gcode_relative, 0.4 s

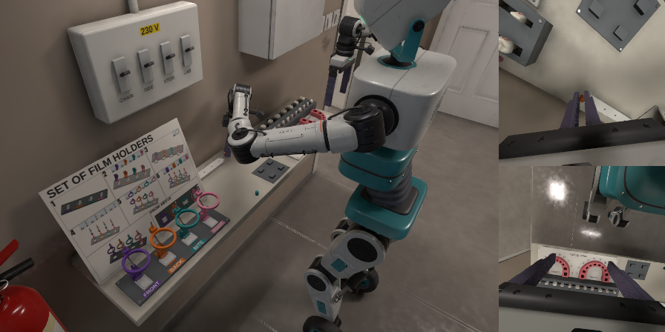R 290 -200 222, 0 0 -100, 0 100 0, 128. L 556 150 35, 16 15 -98, -69 72 0, 12. Base. Camera -111 930 795, 45 -63 -63, -81 -59 2

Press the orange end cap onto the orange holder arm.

T2 G91 G1 X-27.0 Y44.9 Z68.1 A0.0 B0.0 C-6.5 S0.0
